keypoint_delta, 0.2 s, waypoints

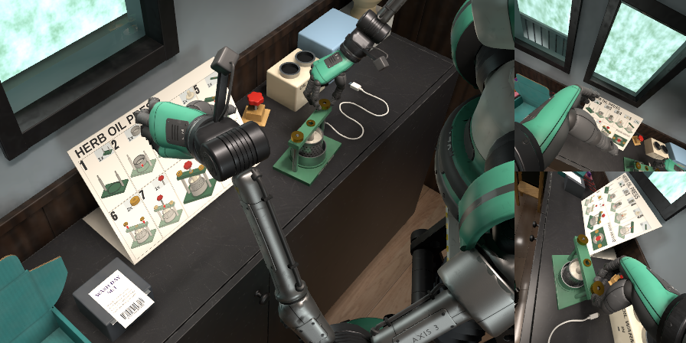R 170 1006 1121, -1 100 0, -97 -1 -26, 22, tips 15 28 124, 24 65 126, 6 65 125, -10 40 59, -21 40 54. L -99 606 662, 15 55 82, 99 -6 -14, 96, tips 15 12 123, 21 -106 124, 4 -106 125, -13 -107 122, -28 -104 102. Base. Camera 1150, 0 75 66, 100 0 0

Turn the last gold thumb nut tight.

R501500501486499491514500508t502512497i498492498m500494498r500501498l500500498 L501500500499500500499500500
